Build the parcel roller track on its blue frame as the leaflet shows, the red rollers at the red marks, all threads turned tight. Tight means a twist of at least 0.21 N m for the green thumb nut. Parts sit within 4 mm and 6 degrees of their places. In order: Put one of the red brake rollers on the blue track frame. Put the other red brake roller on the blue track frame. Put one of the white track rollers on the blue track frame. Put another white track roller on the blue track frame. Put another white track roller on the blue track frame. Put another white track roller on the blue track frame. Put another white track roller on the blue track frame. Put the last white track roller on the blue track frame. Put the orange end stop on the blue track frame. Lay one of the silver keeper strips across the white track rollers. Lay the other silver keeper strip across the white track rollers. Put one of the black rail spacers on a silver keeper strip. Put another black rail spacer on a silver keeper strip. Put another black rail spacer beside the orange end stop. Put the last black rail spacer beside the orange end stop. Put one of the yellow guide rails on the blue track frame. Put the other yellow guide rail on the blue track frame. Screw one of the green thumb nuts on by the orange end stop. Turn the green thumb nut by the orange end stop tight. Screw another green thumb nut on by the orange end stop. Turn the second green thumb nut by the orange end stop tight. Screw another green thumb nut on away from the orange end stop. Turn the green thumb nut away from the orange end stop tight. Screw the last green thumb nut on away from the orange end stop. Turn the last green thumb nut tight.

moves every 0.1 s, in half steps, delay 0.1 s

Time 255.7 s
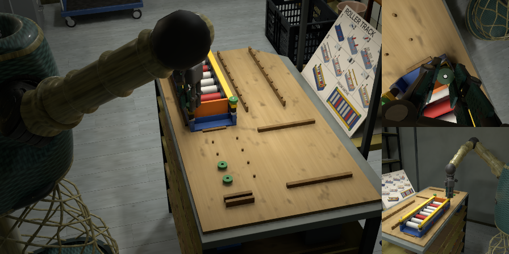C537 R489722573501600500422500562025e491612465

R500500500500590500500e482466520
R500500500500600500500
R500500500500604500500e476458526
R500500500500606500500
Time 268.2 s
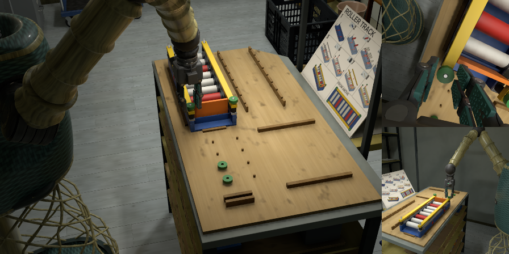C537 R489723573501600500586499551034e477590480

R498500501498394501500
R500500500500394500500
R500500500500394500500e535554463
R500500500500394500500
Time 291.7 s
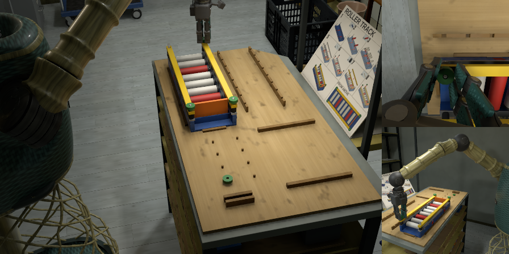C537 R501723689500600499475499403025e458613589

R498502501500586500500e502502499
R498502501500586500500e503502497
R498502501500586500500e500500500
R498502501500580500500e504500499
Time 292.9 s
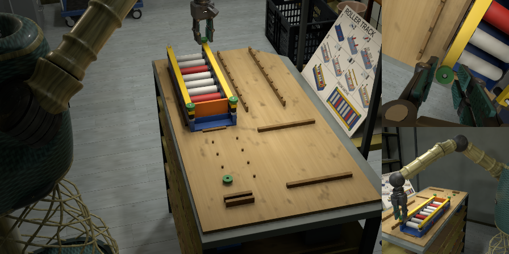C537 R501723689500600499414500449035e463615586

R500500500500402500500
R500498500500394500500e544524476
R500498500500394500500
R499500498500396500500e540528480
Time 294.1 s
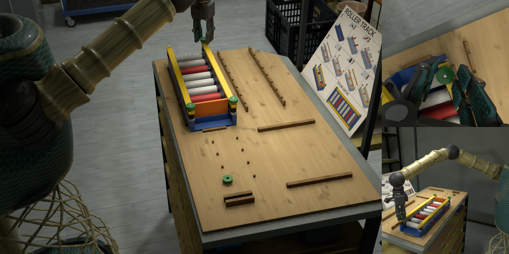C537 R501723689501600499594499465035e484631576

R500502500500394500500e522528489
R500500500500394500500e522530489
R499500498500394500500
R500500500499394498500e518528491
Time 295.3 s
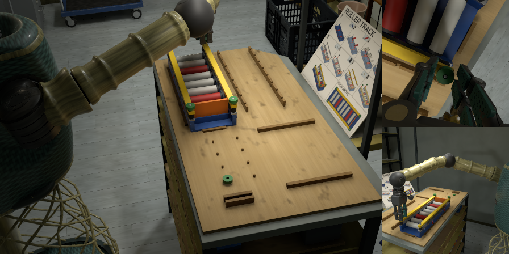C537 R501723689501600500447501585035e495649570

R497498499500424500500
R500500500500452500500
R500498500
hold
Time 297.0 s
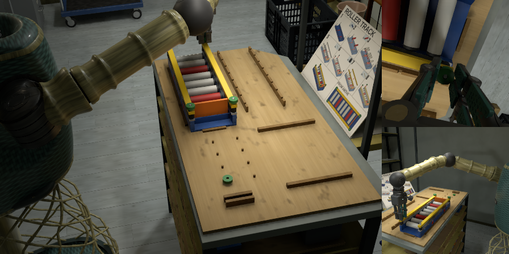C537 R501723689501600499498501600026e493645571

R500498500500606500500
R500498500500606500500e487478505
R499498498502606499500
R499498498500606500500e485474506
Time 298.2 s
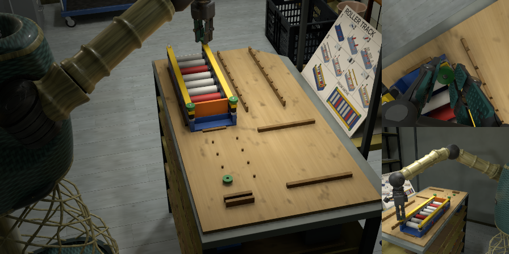C537 R501723689500600499570499429025e481628577

R498500501500606500500e469470514
R498500501500606500500
R498500501500606500500e466472517
R498500501499606498500
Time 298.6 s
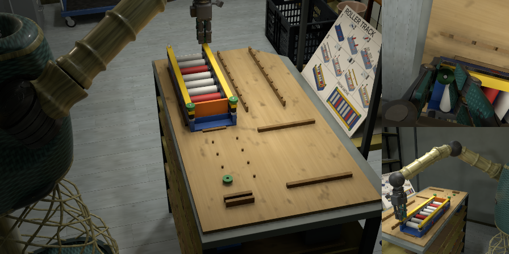C537 R501723689500600499508499400025e476623580

R498500501499606498500e462476519
R498500501500606500500
R498500501500604500500
R498500501499592498500e461480521
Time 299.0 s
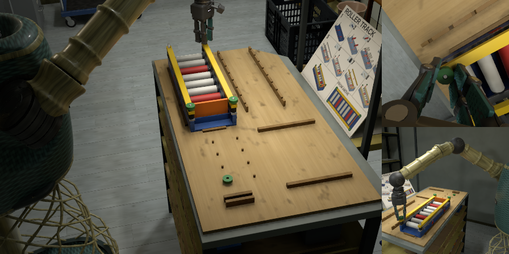C537 R501723689500600499435499424025e468618583

R498500501499572498510
R498500501500542500509
hold
hold
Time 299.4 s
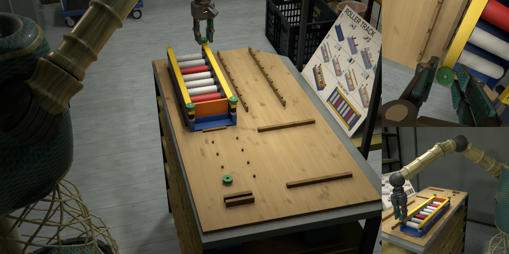C537 R501723689500600500405500469035e462615587

R502498499499494498500
R500498500500466500500
R498500501500434500500
R500500500500412500500e539518479
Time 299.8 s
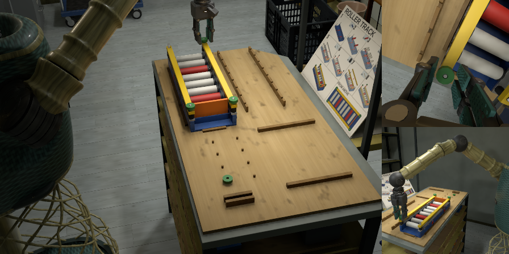C537 R501723689500600499409500459035e463615587

R501500497500400500500
R501500497500394500500e544526476
R500500500500394500500
R500498500498394501500e538530481
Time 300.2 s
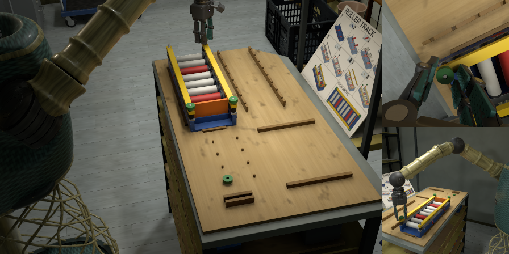C537 R501723689500600499467499406035e473621581

R498498501498394501500
R500500500500396500500e534528483
R500500500500394500500
R500500500500394500500e531530486
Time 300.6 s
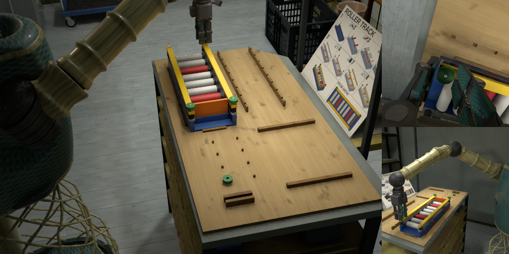C537 R501723689500600499535499406035e479625578

R500500500500394500500
R499500498498394501500e527532487
R500500500498394501500
R500500500500394500500
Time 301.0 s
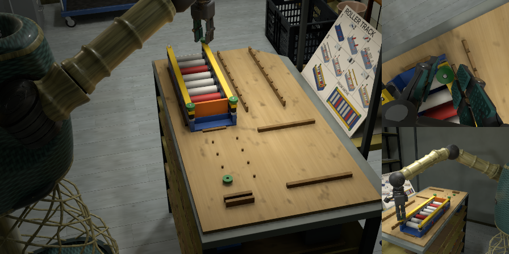C537 R501723689501600498592499460035e485631575

R500500500500394500500e522528489
R497500499500396500500
R500502500500396500500e520530490
R500500500500394500500
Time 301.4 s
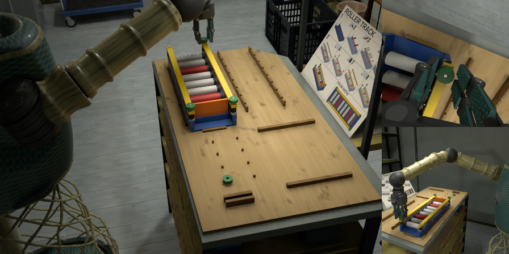C537 R501723689501600499589499546035e490639572

R500500500500394500500e517528494
R500498500500392500500
R500500500500392500500e514526497
R498500501500394500500
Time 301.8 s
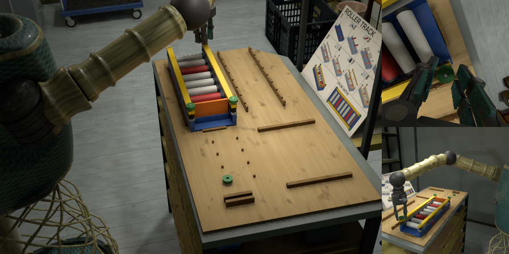C537 R501723689501600499529500596035e493644571

R498500501500394500500e513526495
R499500498499394498500
R502500499500396500500e510524498
R500500500498408501500
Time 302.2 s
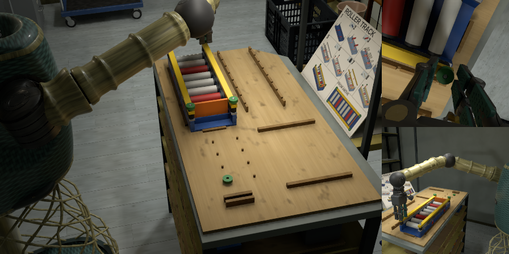C537 R501723689501600500461501592035e495648570

R500502500500428500500e507518497
R498498501500460500500
R497498499500486500500
hold
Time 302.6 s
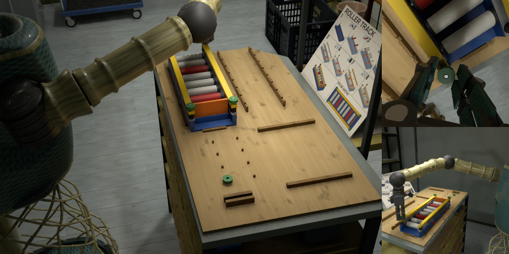C537 R501723689501600500420501560035e497651570

R500500500500500500465
hold
hold
hold
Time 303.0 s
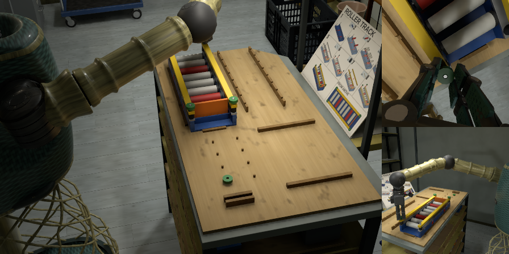C537 R501723689501600500419501559025e497651570

hold
hold
R500500500500534500500
R500500500500570500500e494488502
R500500500500592500500
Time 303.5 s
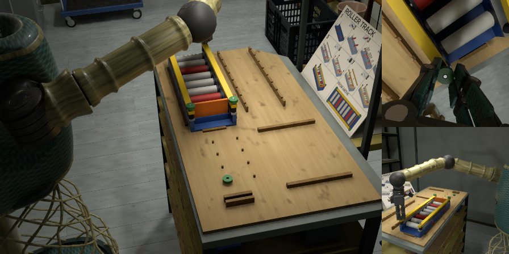C537 R501723689501600500425501566024e496651570

R500500500500600500500e492480501
R500500500500604500500
R502500499500608500500e491480504
R502500499500606500500
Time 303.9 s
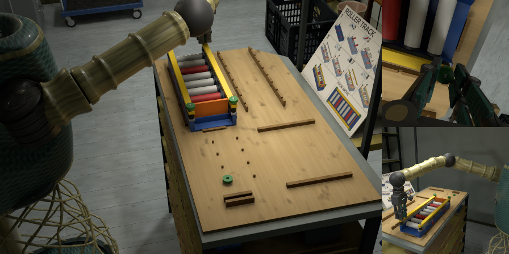C537 R501723689501600499488501599024e494646571

R502500499500606500500e487476505
R500500500499608498500
R500500500499606498500e484474504
R499500498499606498500
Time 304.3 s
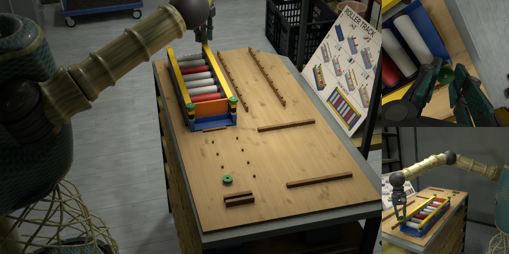C537 R501723689501600499563500578024e491641572

R499500498500606500500e483472506
R499500498499606498500e482474509
R499500498499606498500
R499500498500606500500e478472511
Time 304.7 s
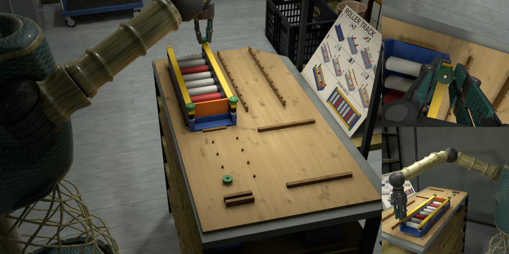C537 R501723689500600499600500500024e487634574

R499500498499606498500
R499500498499606498500e476472511
R497500499500606500500
R497500499500606500500
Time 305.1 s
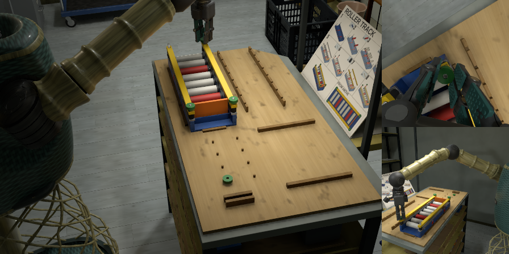C537 R501723689500600499570499429024e482628576

R497500499499608498500e470472516
R497500499499606498500
R497500499500606500500
R498500501500606500500e462472519
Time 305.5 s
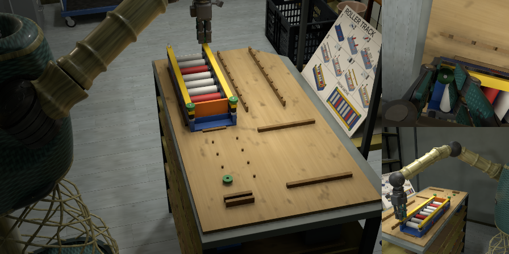C537 R501723689500600499498499400024e475622580

R498500501500606500500
R498500501500606500500e459474522
R498500501500604500500
R498500501499590498500e463482521
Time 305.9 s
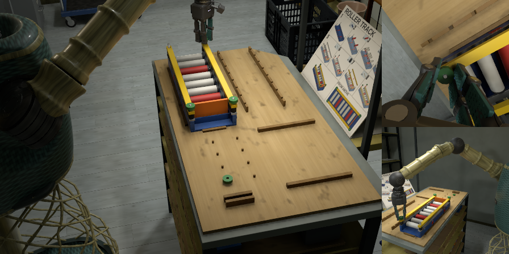C537 R501723689500600500427500431024e466617584

R498500501499572498510
R498500501500542500500
hold
hold
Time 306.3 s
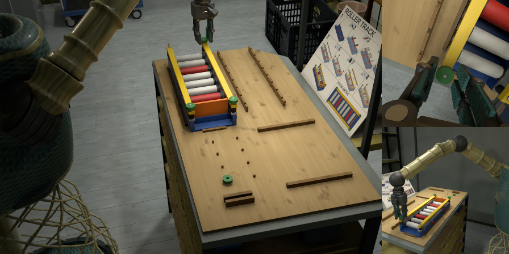C537 R501723689500600500405500469034e462615587

R500500500499494498500
R500500500500466500500
R498500501500434500500
R502500499500412500500e539518479
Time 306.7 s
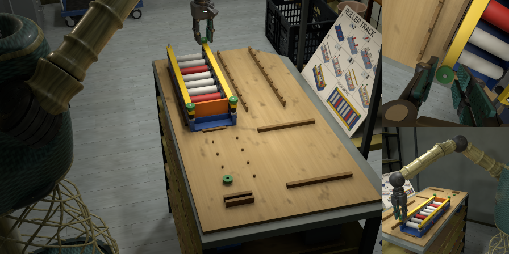C537 R501723689500600499412500453034e465616585

R499500498500400500500
R502498499500394500500e544526476
R498500501500392500500
R500500500498394501500e538530481
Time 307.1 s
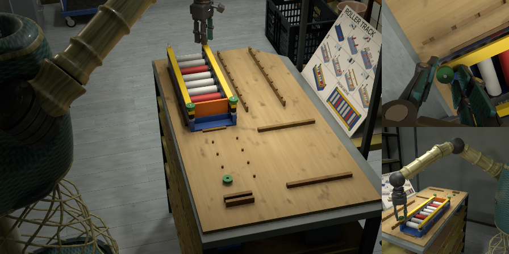C537 R501723689500600499467499406034e474621580

R500500500498394501500
R502500499500396500500e534530483
R499500498500394500500
R499500498500394500500e530530484
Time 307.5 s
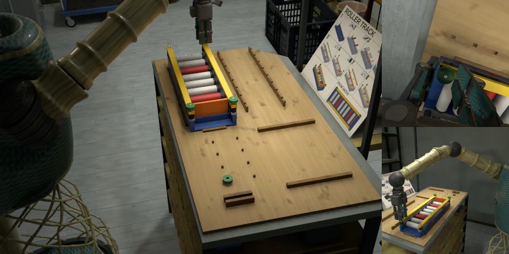C537 R501723689500600499544499410034e481627577

R498498501500394500500
R500500500500394500500e525530488
R500500500500394500500
R500500500500394500500e522530491
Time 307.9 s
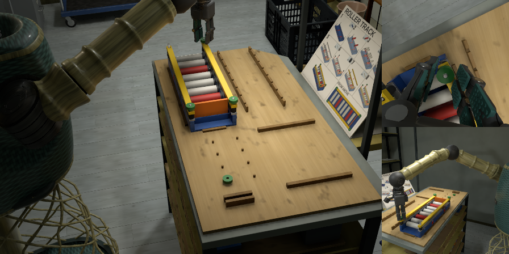C537 R501723689501600499595499469034e486634574

R500500500499394498500
R500500500499394498500e521528492
R498500501498394501500
R502500499498394501500e516528492
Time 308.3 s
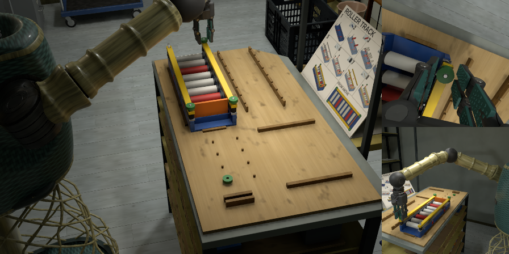C537 R501723689502600499589499546034e490639573

R502502499500394500500
R499500498500394500500e516526492
R498498501500394500500
R498500501500394500500e513526495
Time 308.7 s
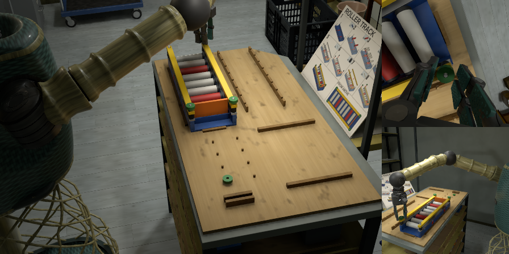C537 R501723689501600499529500596034e493645571

R500500500500394500500
R500502500500394500500e511524496
R502498499500396500500
R499500498498410501500e508522499
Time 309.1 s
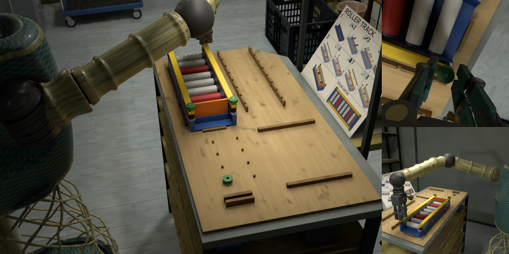C537 R501723689501600500461501592034e495648570

R500500500500428500500
R498500501500458500500
hold
hold
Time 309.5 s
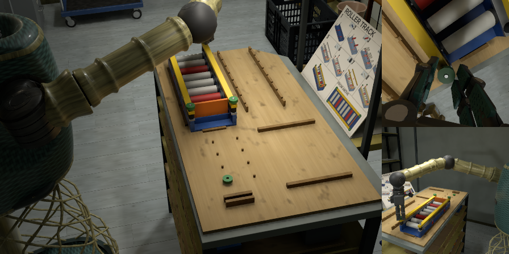C537 R501723689501600500420501559034e497652569

R500500500500502500465
R500500500
R500500500500500500500
hold
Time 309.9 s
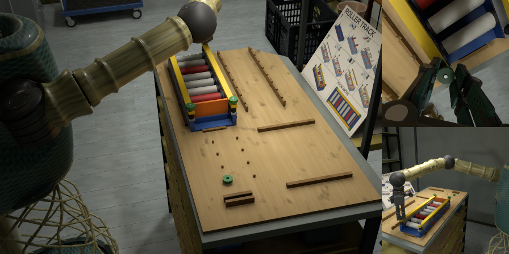C537 R501723689501600500419501559026e497652570

hold
hold
R500500500500534500500e498496501
R500500500500568500500
R500500500500588500500e494484500
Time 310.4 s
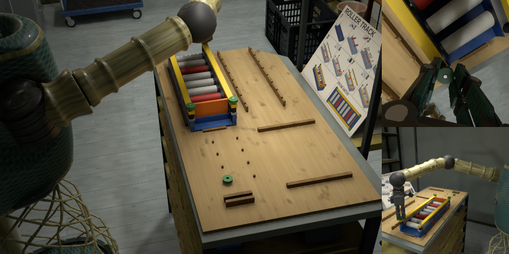C537 R501723689501600500430501572025e496650570

R500500500500598500500
R500500500500602500500e491480504
R500500500500602500500
R500500500500602500500e490478502
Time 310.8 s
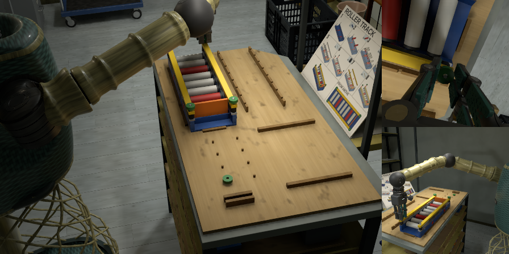C537 R501723689501600499496501600025e494646571

R500500500499602498500
R500500500499602498500e487478505
R500500500499602498500
R500500500500602500500e487478505
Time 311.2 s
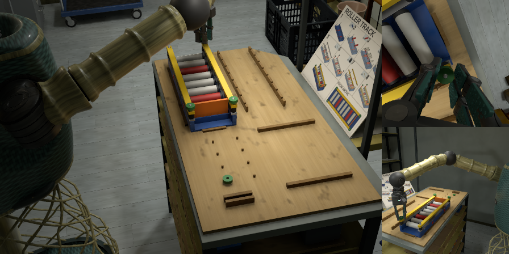C537 R501723689501600499559500581025e492642572

R499500498500602500500
R499500498499602498500e483474506
R499500498499602498500
R499500498500602500500e480472510
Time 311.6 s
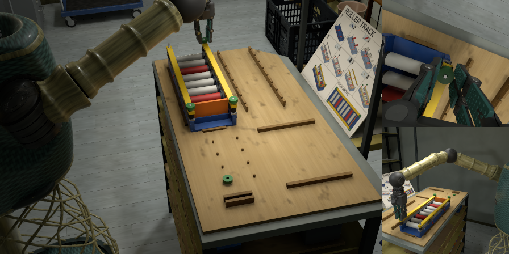C537 R501723689501600499598500518025e489637573

R499500498500604500500
R499500498499602498500e478472509
R497500499499600498500
R497500499500602500500e475472512
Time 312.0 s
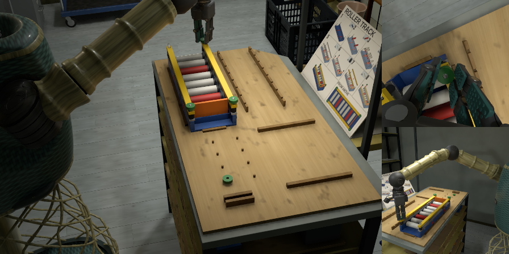C537 R501723689500600499578499437025e483630576

R497500499500602500500
R497500499500602500500e473472513
R497500499500600500500
R497500499500582500500e475478512
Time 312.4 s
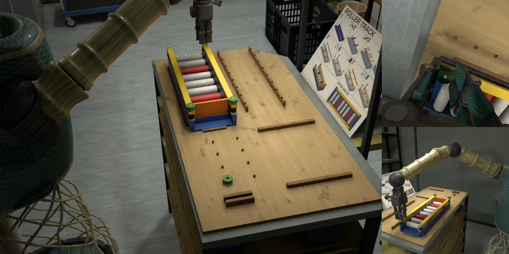C537 R501723689500600499522499403025e479625578

R498500501499562498500
R498500501499548498500
R498500501500540500500e488490507
R498500501500538500500
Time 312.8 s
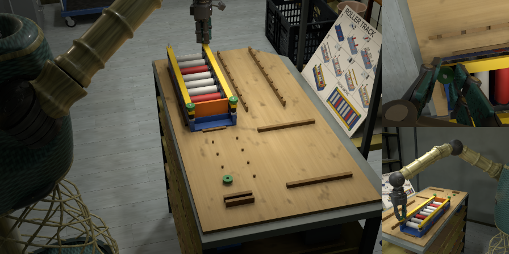C537 R501723689500600499468499405025e473621581

R498500501500538500500
R498500501500538500500
R498500501500538500500e489492504
R498500501500538500500
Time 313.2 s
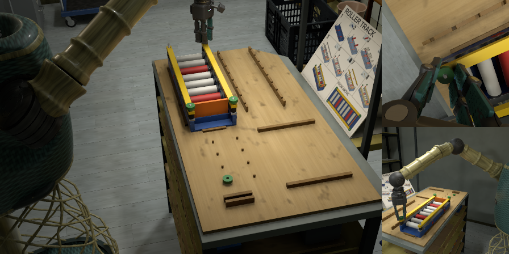C537 R501723689500600499446499416025e471619582

R498500501500536500500
R500500500500498500500
hold
hold
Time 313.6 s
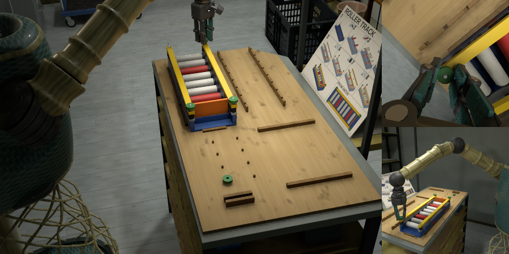C537 R501723689500600499433499426025e469618583

hold
hold
R498500501500498500511
hold
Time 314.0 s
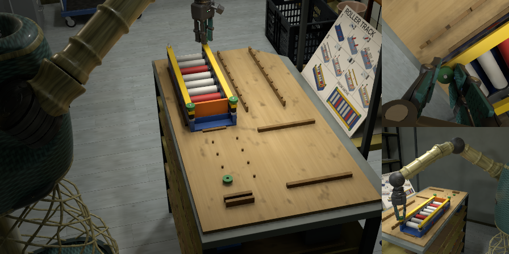C537 R501723689500600499436499423025e469618583

hold
hold
hold
R502492499
R500482500
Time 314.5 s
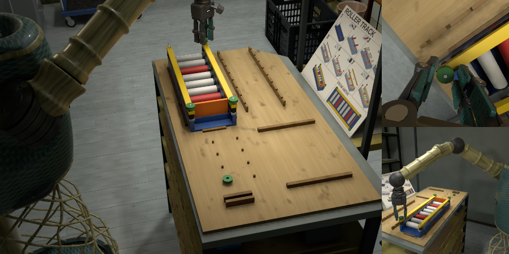C537 R501723689500600499436499423036e469618583

R500464494
R500450483500496500504e503472473
R504446460500490500500e512462453
R506452433500482500500
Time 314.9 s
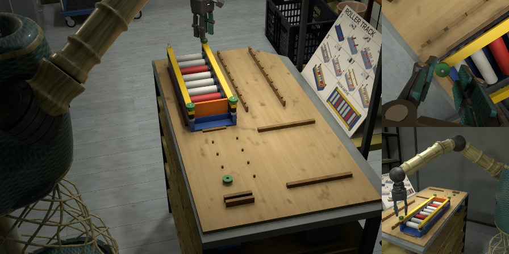C537 R501713685500600499439500421040e470612577

R508466411501476502500
R509478400499474503500
R508488394498472501500e530462405
R510494393498470501500e533470402
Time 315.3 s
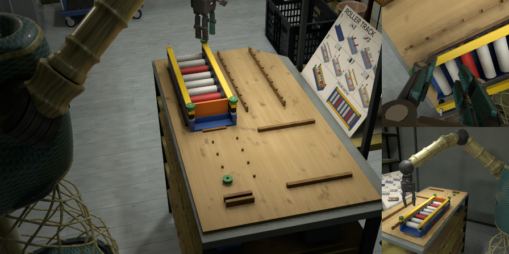C537 R503708664500600499455500411040e475601558

R510500393499468503500e532476404
R509504391499468503500e529480403
R509506391498470501500e529486403
R509508391498470501500
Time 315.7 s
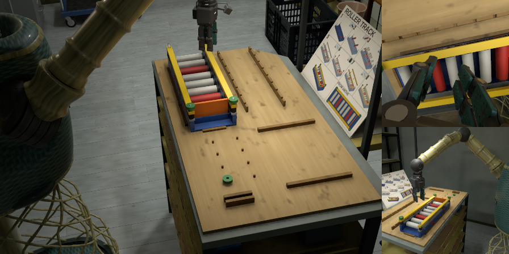C537 R505709641499600499477499403040e481597536

R510510393499470503500
R508514394499470503500e523500403
R509516396498472501500e521504404
R508516394498472501500e516506402
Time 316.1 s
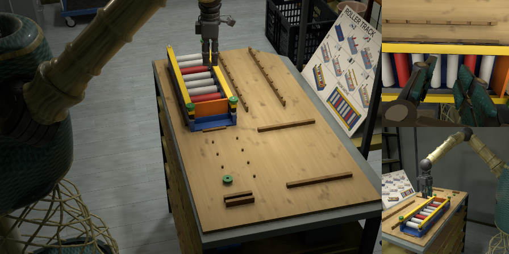C537 R507711621498600499497499400040e484595520

R508516394498472501500e513508401
R508518394498472501500e510512399
R510518393498472501500e506514399
R508520394500472500500e503518398
